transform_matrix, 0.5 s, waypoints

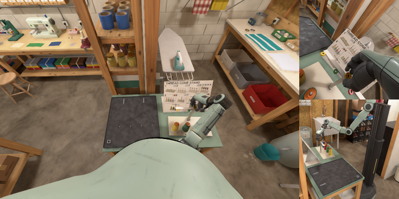R 633 -229 1048, 0 -1 -100, 88 47 0, 25, tips 20 34 149, 31 78 150, 8 78 149, -13 52 68. Base. Head 12 54. Camera 101 14 1806, 57 12 -81, 20 -98 0
matrix: -0.469 0.883 0.002 0.633 0.883 0.469 -0.008 -0.229 -0.008 -0.002 -1.000 1.048; gripper: 0.025; thumb: 0.020 0.034 0.149; index: 0.031 0.078 0.150; middle: 0.008 0.078 0.149; ring: -0.013 0.052 0.068
base: 0.000 0.000 0.000
head: 0.201 0.949

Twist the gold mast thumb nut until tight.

matrix: -0.950 0.311 0.001 0.634 0.311 0.950 -0.007 -0.230 -0.004 -0.006 -1.000 1.048; thumb: 0.020 0.033 0.149
